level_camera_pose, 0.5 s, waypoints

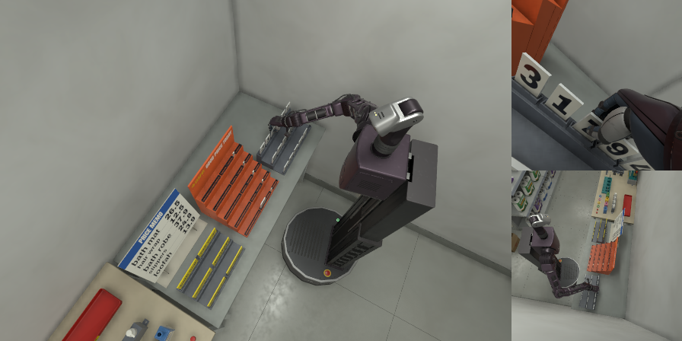R 87 1345 919, -12 99 7, -87 -14 48, 1, tips 13 32 104, 20 45 105, 5 45 105, -9 34 53, -18 33 48. Base. Camera 1483, -1 90 45, 100 1 0
R522836480488599507413486548001t500500500i500500500m500500500r500500500l500500500 B500500500

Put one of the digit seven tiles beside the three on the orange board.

R523826479488599507413486548000t501508497i498495498m500496498r500500498l500501497
